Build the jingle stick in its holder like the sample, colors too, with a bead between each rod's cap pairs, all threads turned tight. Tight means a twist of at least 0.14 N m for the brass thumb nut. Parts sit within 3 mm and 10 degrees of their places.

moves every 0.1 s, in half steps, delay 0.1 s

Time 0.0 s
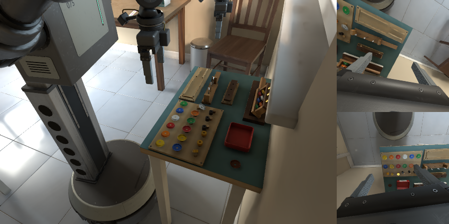C541 R486581391500600500525500597110e476496332 L551592485500600500525500597110e514505531

hold
B500500494
B500500480
R499500498 L499500498 B500500462
L500498494 B500500446
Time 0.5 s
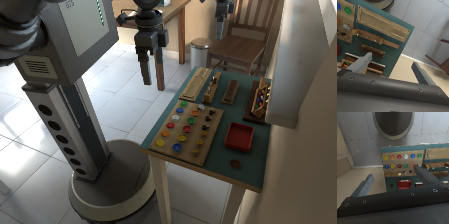C541 R484581387500600500530500595110e470496328 L554592477500600500530500595110e519505525

B500500439
B500500439
L500500500 B500500447
B500500462
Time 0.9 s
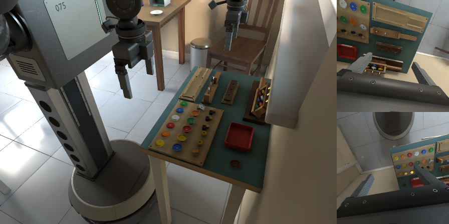C541 R475581373500600500545500590110e455496319 L558592452500600500544500590110e530505508

B500500480
L500500504
L500500506
L500500504
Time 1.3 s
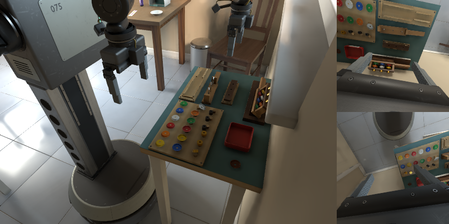C541 R471581370500600500549500587110e446496316 L559592444500600500549500587110e535505498

hold
hold
R500500500
hold
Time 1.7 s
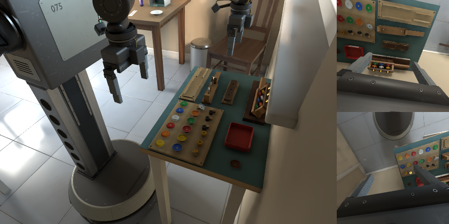C541 R471581370500600500549500587110e446496316 L559592444500600500549500587110e535505499

hold
hold
hold
R496500484500506500500e485490493 L495512508500518500493
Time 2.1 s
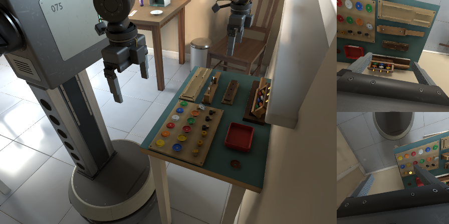C541 R471581370500600500549500587110e446496316 L559592444500600500549500587110e535505499

R494500468500514500500e470480483 L490528519500538500479
R492500445500524500500e452478469 L484546532500562500500
R490498429500530500500e441480462 L480556537500578500466
R488500417500536500500e436490454 L476564543500588500500
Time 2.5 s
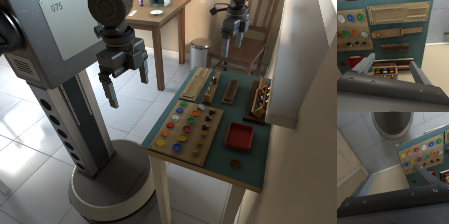C541 R470581361500600500560500580110e439493311 L556600450500600500577500564080e535509503

R487498415500536500500e439500450 L476564543500590500481e504544545
R488500417500536500500e443510451 L478564543500590500500e505548543
R490500416500536500500e441504458 L481562541500590500486e504546539
R489500414498538501500e441504462 L484558536500592500500e503548535
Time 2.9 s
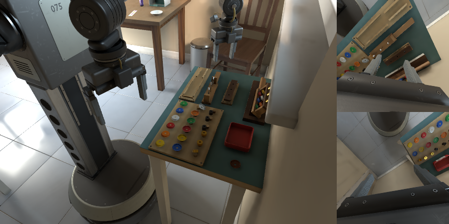C541 R468581345500600501578500563110e427494302 L552612458500600500600500510048e536517511

R487498415500536500500e442506466 L482556532500588500496
R487500415500536500500e443500472 L483560530500568500500e502548527
R487500415500536500500e445496478 L486562526500542500500e503554525
R488500417498536501500e451502478 L490558519500518500500
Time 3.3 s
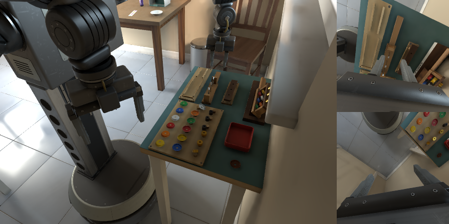C541 R465581328500600501591500542110e415494296 L549624464500600500593500464044e537526516

R488498417498536501500e455512476 L494546513
R489500414497536499500e457516478 L498526505
R487500415499536498500e460516479
R488500417500536500500 L499500498
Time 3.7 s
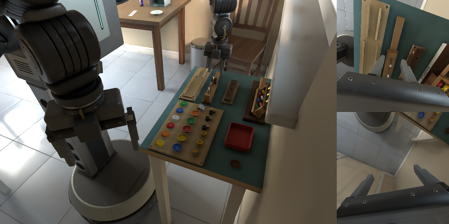C541 R463581312500600500598500519110e406496292 L548630465500600500592500462044e537531517

R488500421500534500500
R491500435498528501500
R494500451498522501500
R496498474
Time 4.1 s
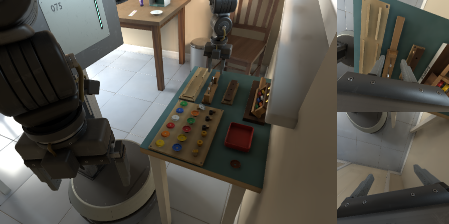C541 R461581300500600501600500501110e402499289 L548630465500600500592500462044e537531517

R498500490
hold
hold
L501518502
L499536503e503536501
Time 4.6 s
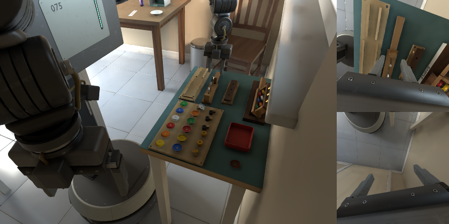C541 R461581298500600500600500497110e401499289 L548630465500600500592500462044e537531517

L499554503e504548505
L499558503e504550499
L501552502499502498500e503538497
L498542501e503526497
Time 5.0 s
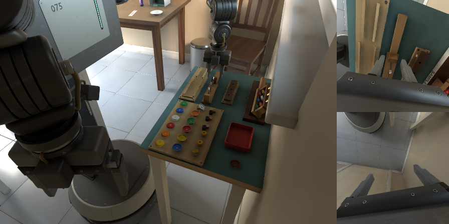C541 R461581298500600500600500497110e401499289 L548638466500600500592500462044e538538517

L500524500
hold
hold
L500498500500500500460
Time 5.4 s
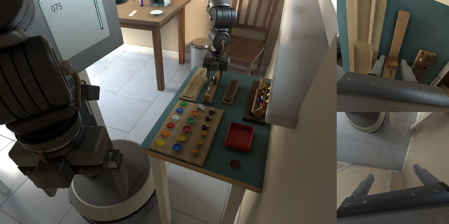C541 R461581298500600500600500497110e401499289 L548644466500600500592500461044e538542516

L500498500500500500460
L500500500500500500460
L498500501500500500460
L498500501500500500473
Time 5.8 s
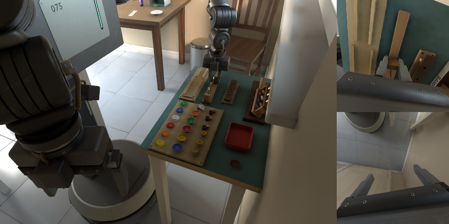C541 R461581298500600500600500497110e401499289 L548644466500600500592500461024e538542516

hold
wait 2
L500484500
L498468501
L488450509499500496500
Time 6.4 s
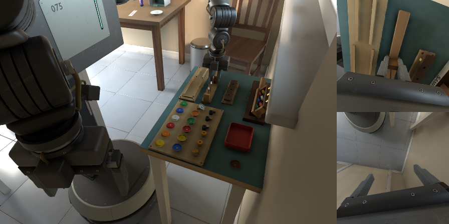C541 R461581298500600500600500497110e401499289 L548642466500600500592500461023e538540517

L473442519497502493500
L453454535493504488500
L440474544492506484500
L440492544492504484500
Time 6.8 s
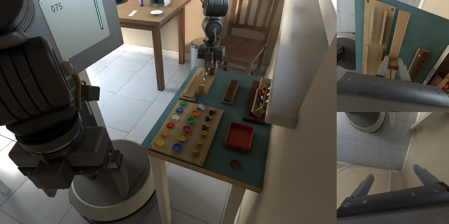C541 R461581298500600500600500497110e401499289 L540633471508600496591491459023e533537528

L448500537493504488500e469508554
L462510525497502493500e480510533
L474516516e487508518
L486522509500500500500
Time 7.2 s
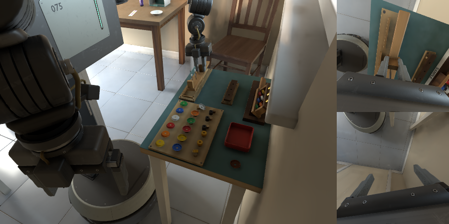C541 R461581298500600500600500497110e401499289 L532635477515599493589484458023e529539536

L494524507
L499516503
hold
hold
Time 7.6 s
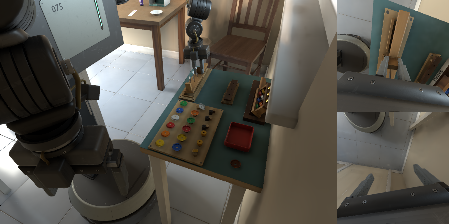C541 R461581298500600500600500497110e401500289 L532638478514599493589484458023e529541536

hold
hold
L500506500
L499512498
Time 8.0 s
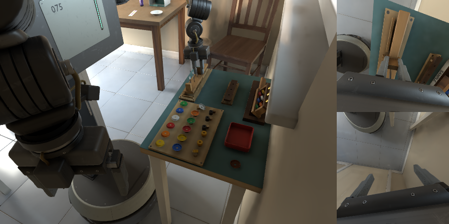C541 R461581298500600500600500497110e401500289 L532638478514599493589484458023e529541536

L499512498
L499508498
L496504501
L494502502
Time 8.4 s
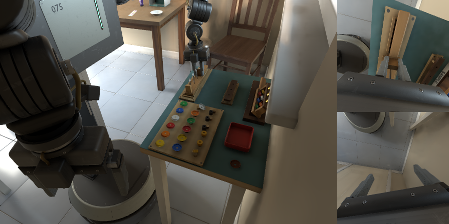C541 R461581298500600500600500497110e401500289 L532640478514599493589484458023e529542536

L494500502501500504500
L498502501503500507500
L499502498506500515500
L501504497507500519500
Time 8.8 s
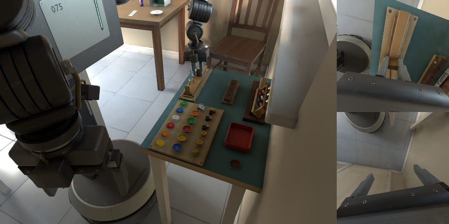C541 R461581298500600500600500497110e401500289 L531641478510599495590489457023e530542534

L501504497506500517500
L501506497506500511500
L501504497
L501502497501500504520
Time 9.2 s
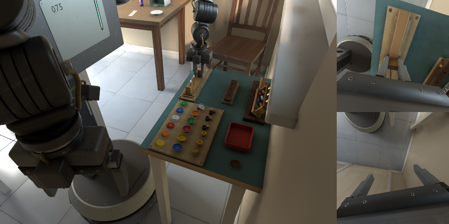C541 R461581298500600500600500497110e401500289 L531642477501600499590499457023e532542531

hold
L500500500500500500500
L500500500
hold
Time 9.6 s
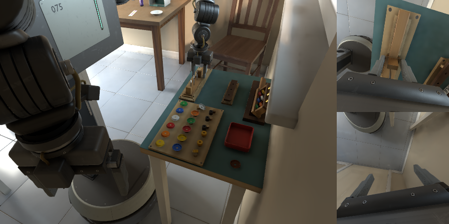C541 R461581298500600500600500497110e401500289 L531642477500600500590500457043e532542530

hold
L500486500
L500466500
L498440494
L492424484e501452491
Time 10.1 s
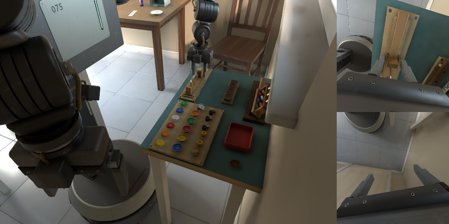C541 R461581298500600500600500497110e401500289 L531639477500600500590499457043e532541531

L478434453
L464456422
L454484402
L454498395
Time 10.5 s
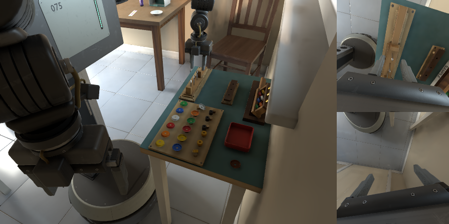C541 R461581298500600500600500497110e401499289 L526627467501600500590499457043e537532518

L454506395e536498369
L452508396e527496362
L452510396
L452510396
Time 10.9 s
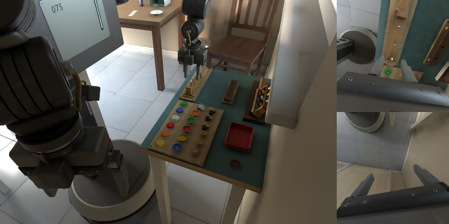C541 R461581298500600500600500497110e401500289 L519628449501600500590500457043e542532498

L452510396
L453510398
L454508395e481508375
L454510400e475506383
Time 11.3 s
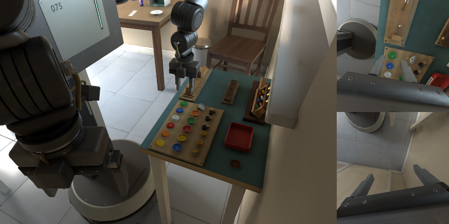C541 R461581298500600500600500497110e401499289 L509630429500600500590500457043e542534472

L452510396
L453514398
L458520405
L463526418
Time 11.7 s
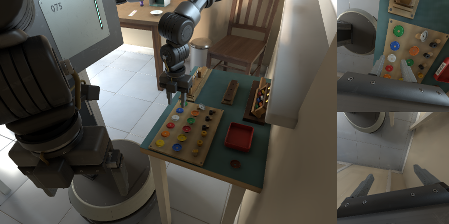C541 R461581298500600500600500497110e401499289 L499632407500600500590500457043e534537445

L474528443
L485528467
L495520487
hold
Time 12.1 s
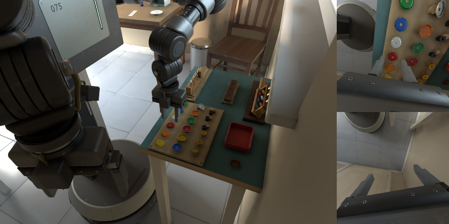C541 R461581297500600500600500497110e401499289 L495637397500600500590500457043e531541438

hold
hold
L500512500
L500524500
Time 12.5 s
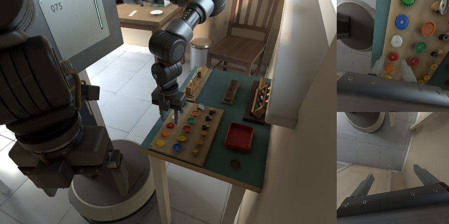C541 R461581298500600500600500497110e401499289 L494639397500600500590499457043e530542437

L500532500e496520495
L500530500e500516500
L501522502
hold
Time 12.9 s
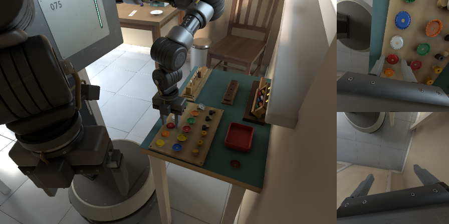C541 R461581298500600500600500497110e401500289 L494645397500600500590500457043e530547436

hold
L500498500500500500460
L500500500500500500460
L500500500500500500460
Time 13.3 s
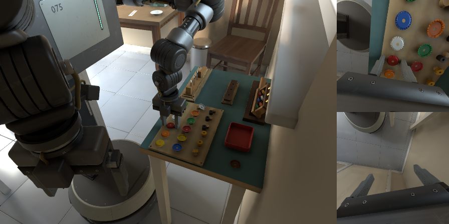C541 R461581298500600500600500497110e401500289 L494645397500600500590500457032e530546436

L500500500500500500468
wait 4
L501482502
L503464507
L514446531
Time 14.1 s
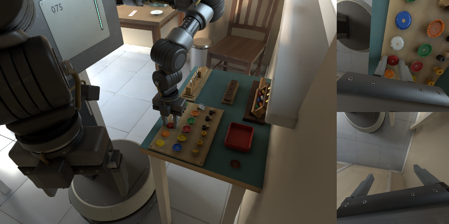C541 R461581298500600500600500497110e401500289 L495643397500600500590499457031e530544437

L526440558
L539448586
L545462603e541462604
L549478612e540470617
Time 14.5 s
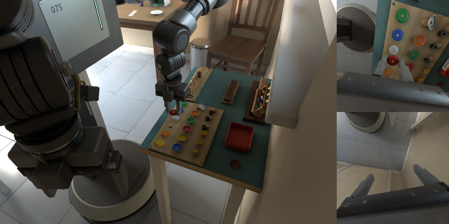C541 R461581297500600500600500497110e401500289 L499633406501600499590499457032e535537447

L549484612501500502500
L549488612
L549488614
L549488614
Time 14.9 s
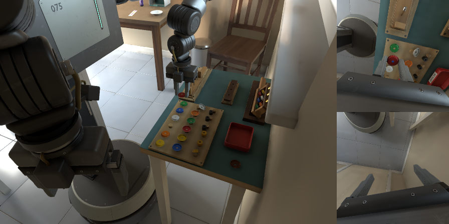C541 R461581298500600500600500497110e401499289 L508630427500600499590500457031e542533471

L551488613e495488641
L551486613e484486645
L549488612e474490640
L546492606
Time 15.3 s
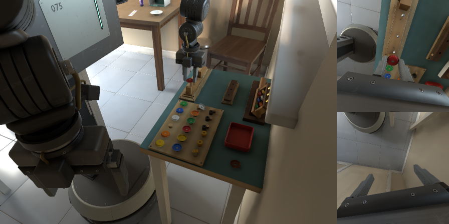C541 R461581298500600500600500497110e401500289 L520627452500600499590500457031e540531506

L544498601
L533512575502498499500
L522518547
L510516520
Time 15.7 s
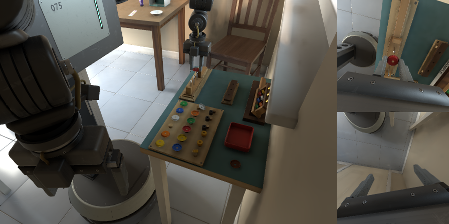C541 R461581298500600500600500497110e401499289 L527627470500600500591500458031e535533524

hold
hold
L500500500
hold
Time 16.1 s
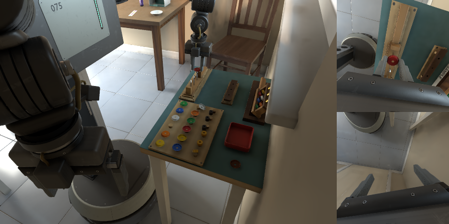C541 R461581298500600500600500497110e401499289 L528629471500600500591500458031e534534525

hold
hold
L500504500
L500508500
L500512500
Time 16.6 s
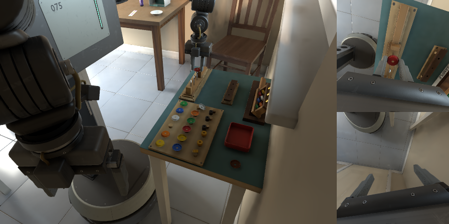C541 R461581298500600500600500497110e401499289 L528629471500600500591500458031e534534525

L500512500
L500512500
L500512500
L500512500
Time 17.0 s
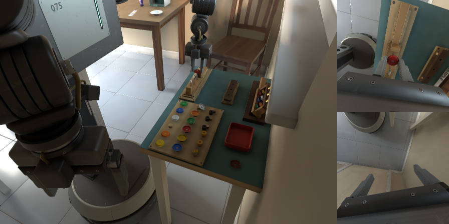C541 R461581298500600500600500497110e401499289 L528632471500600500591500458031e535536525

L500512500
L500512500
L498512501
L498512501
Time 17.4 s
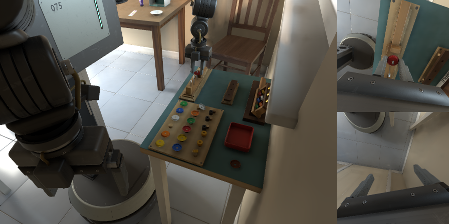C541 R461581298500600500600500497110e401499289 L528634471500600500591500458031e535537524

L500512500
L500512500
L500512500
L500512500
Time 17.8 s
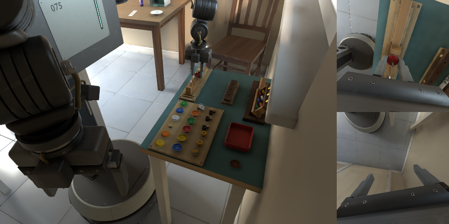C541 R461581298500600500600500497110e401499289 L528636471500600500591500458031e535539524

L500512500
L500512500
L500512500
L500512500
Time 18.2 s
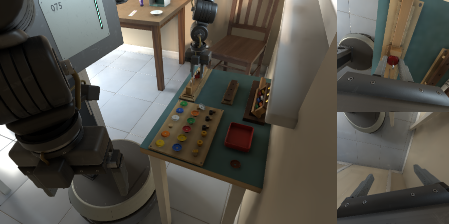C541 R461581298500600500600500497110e401499289 L528639471500600500591500458031e535540524

L500512500
L500512500
L500512500
L498510501500500500512
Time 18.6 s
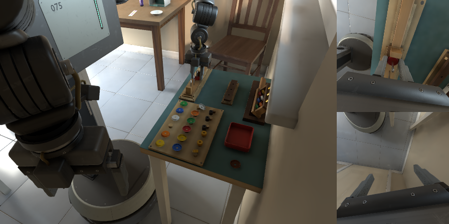C541 R461581298500600500600500497110e401499289 L528642471500600500591500458031e536542523

hold
L500502500
hold
hold
hold
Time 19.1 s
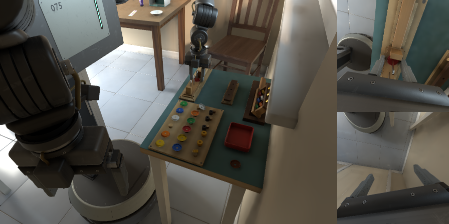C541 R461581298500600500600500497110e401499289 L528643471500600500591500458043e536543523

L500482500
Re501500502 L499462498e498472505
L496434491e499452503
L493420477
L487432443
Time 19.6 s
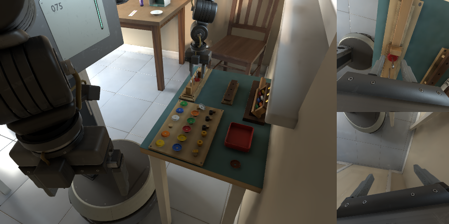C541 R461581298500600500600500497110e401499289 L528634470500600500591500458043e535535523

L481458411
L475486388
L475500381e531492367
L473508382e522500366
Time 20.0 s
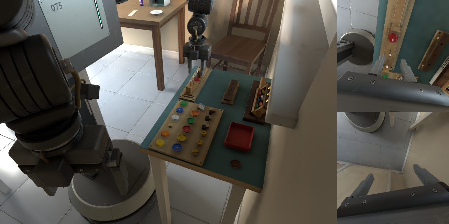C541 R461581298500600500600500497110e401499289 L524627453500600500591500458043e541531501

L473510384e512504367
L472510385498502501500e503506371
L473510384e493508374
L473510382e486510377
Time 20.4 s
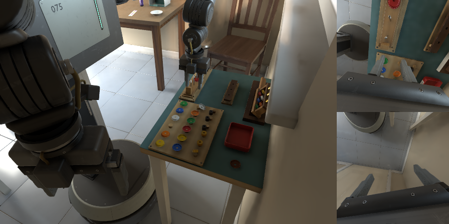C541 R461581298500600500600500497110e401499289 L519629430500600500591500457043e542532476

L473512384e479512382
L473510382
L474512386
L475518394
